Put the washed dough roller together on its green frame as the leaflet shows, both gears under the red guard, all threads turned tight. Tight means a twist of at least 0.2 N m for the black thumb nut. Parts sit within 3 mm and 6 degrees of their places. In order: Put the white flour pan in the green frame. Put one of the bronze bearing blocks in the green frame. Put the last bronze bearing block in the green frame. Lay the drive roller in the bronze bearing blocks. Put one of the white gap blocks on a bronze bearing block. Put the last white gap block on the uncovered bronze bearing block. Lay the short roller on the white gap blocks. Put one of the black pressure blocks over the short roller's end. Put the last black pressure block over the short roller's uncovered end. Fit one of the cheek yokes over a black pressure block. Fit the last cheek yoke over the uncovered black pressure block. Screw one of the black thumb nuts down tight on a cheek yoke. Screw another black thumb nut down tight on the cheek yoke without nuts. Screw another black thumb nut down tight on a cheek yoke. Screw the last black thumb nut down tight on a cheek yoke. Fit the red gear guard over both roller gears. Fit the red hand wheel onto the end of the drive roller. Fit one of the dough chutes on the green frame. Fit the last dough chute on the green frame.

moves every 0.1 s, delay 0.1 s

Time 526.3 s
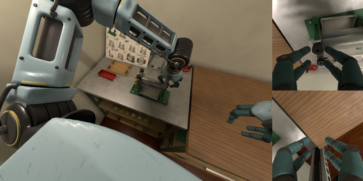C556 R596587270500600500552500414032t519476631i519524631m481524631r481475631e622551201 L544596329517595527416500554030t519523631i519477631m481477631r481523631e465512319 E529556

L498499499500502500500t500495500
L499499499500504500500t500495500i500505500r500495500
L499500499500507500500t500500499i500505500m500505500r500496500
L500500498500513500500t500492498i500510497m500510497r500490497
L500500498500520500500t500481492i500526488m500525488r500475488e491505505
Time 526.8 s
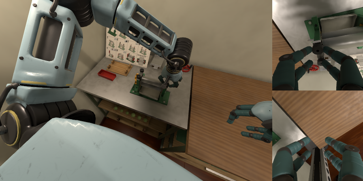C556 R596587270500600500552500414032t519476631i519524631m481524631r481475631e622551201 L544596329518595527418500557022t519519631i519481631m481482631r481517631e464512320 E529556

L501499497500535500500t500472485i500538476m500535477r500464476
L502499494500553500500t500474487i500535478m500526483r500473482
L502499492500568500500t500477489i500533481m500519488r500480488
L501499491500576500500t499479491i500531484m500517491r500483491
L499499490500579499500i500530485m500516492r500484492
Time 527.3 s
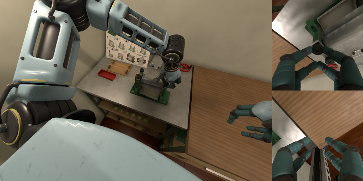C557 R596587270500600500552500414032t519476631i519524631m481524631r481475631e622551201 L545596327528595514457500590017t519517630i519483631m481495626r481505626e458517324 E529556

L498499490500580499500t500480492i500528486m500515493r500485492
L496499490500580499500t500481492i500527487m500514493r500486492
L494499491499580499500t500483494i500524489m500511494r500488494
L493499492499580499500t500484494i500522490m500509495r500491495e524523504
L492499493499581499500t500485495i500520491m500508496r500492496
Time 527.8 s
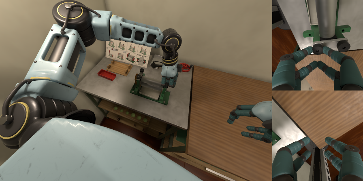C557 R596587270500600500552500414032t519476631i519524631m481524631r481475631e622551200 L545596323525595481560500580018t519517631i519483631m481494627r481505627e455532330 E529556

L491499495500581499500t500486495i500518492m500506497r500494496
L490499497500581499500t500487495i500517493m500505497r500495497
L490499499500581500500t500488496i500516494m500504498r500496498
L490499500500580500500
L491500502500580501500i500517493r500495498
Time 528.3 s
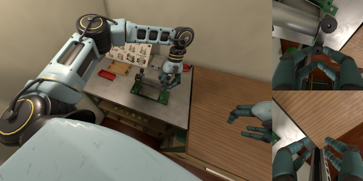C557 R596587270500600500552500414032t519476631i519524631m481524631r481475631e622551200 L541596322495595468598499483019t519517631i519483631m481494627r481506627e467539329 E529556

L491500504500580500500e529498489
L493499506501581500500
L494499507501581500500
L496499508501581500500
L498499508501581501500t499490497i500517494m500503499r500496499
